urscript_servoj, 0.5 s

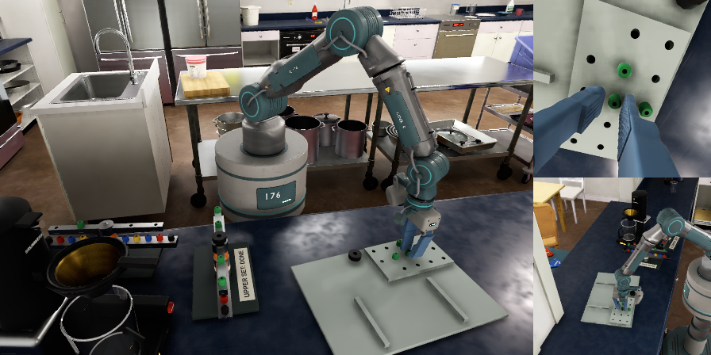R joints -24 47 98 0 35 -63, 552 235 41, -1 0 -100, -100 5 1, 23. Torso joints 316. Base. Camera 1120 -377 720, -81 29 -52, 34 94 -1
servoj([-0.4222, 0.8172, 1.7140, 0.0021, 0.6133, -1.1010])
rq_move(191)
set_torso([0.316])
set_base([0.000, 0.000, 0.0000])

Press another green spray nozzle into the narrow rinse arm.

servoj([-0.4205, 0.8288, 1.7155, 0.0015, 0.5896, -1.1025])
rq_move(251)
